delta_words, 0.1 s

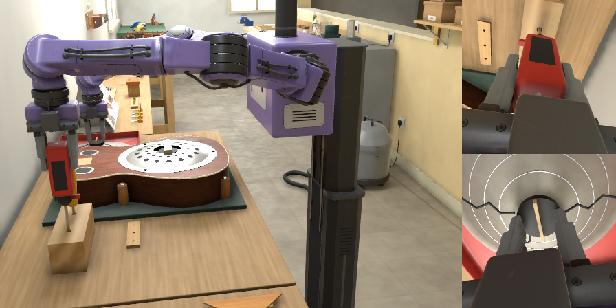R -481 505 1680, 0 100 0, -99 0 -16, 36. L -353 339 953, 0 100 -1, -99 -1 -17, 46. Base. Camera 552, -1 32 95, 100 2 0

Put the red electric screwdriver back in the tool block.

R right 1 up 11 near 1 tipaway 0 L right 1 down 26 away 1 tipaway 0 close 10 B500500500
